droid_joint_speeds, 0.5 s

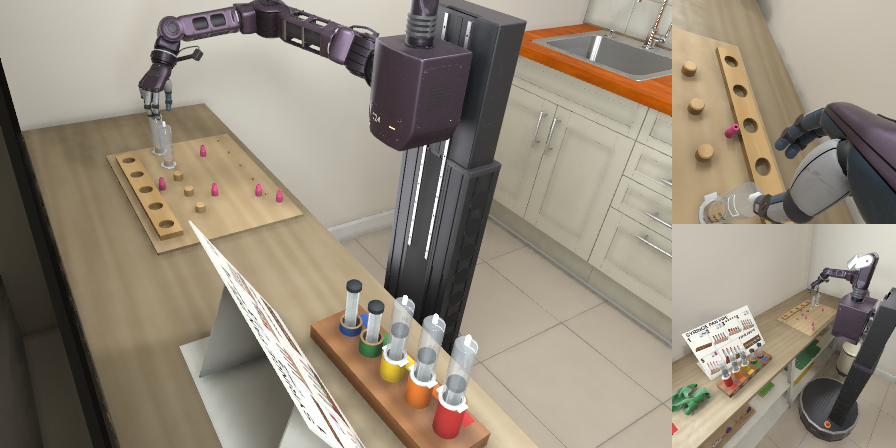R joints 112 70 -120 69 129 -59 -53, 519 -421 173, 0 1 -100, 77 64 0, 44, tips 13 11 105, 20 68 106, 6 68 106, -9 34 55, -18 32 50. Torso joints 631. Base. Camera 878 941 765, -46 -68 -56, -85 53 6

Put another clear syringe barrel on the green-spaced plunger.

[-0.01, 0.00, 0.00, -0.02, 0.01, 0.00, -0.02, 0.45, 0.000, 0.000, 0.000, 0.000, 0.000, 0.000, 0.000, 0.000, 0.000, 0.000, 0.000, 0.000, 0.000, 0.000, 0.000, 0.000, 0.000, -0.028, 0.000]
